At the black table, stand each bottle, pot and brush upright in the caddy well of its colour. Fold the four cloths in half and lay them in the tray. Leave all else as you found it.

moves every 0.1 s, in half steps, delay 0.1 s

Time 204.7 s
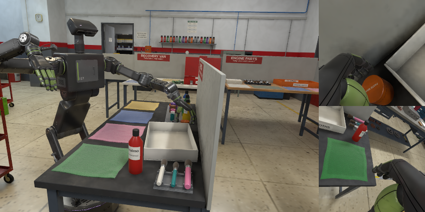C515 R373549492499600500578501438096t515488623i521606624m504606625r487607622l472604602e283528516 L541612568500600500403500525073t515497624i521409626m504410625r488409622l473409609e475559639

hold
L499500502
L499498502
hold
Lt500494500i500503499m500505500r500505500l500505501
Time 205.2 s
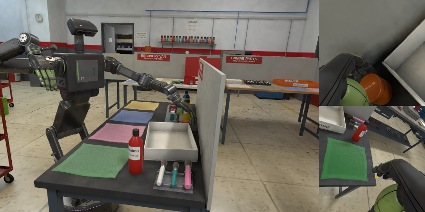C515 R373549492499600500578501438096t515488623i521606624m504606625r487607622l472604602e283528516 L541614568500600500403500525073t515497624i521409626m504410625r488409622l473409609e474560639

Ll500505501
Lt500494500i500504500m500505500l500503500
Lt500495500i500506500m500505500r500505500l499499499
Lt500495500i500506500m500505500r500505500l499497498
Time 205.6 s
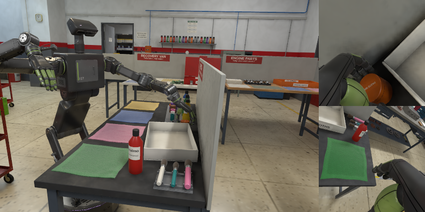C515 R373549492499600500578501438096t515488623i521606624m504606625r487607622l472604602e283528516 L541614568500600500403500525063t515491624i521413625m504415625r488414622l474417611e474560639

Lt500495500i500505500m500505500r500505500l499497498
Lt500496500i500505500m500505500r500505500l499492498
Lt500496500i500505500m500505500r500505500
Lt500501500i500505500m501500500r500505500
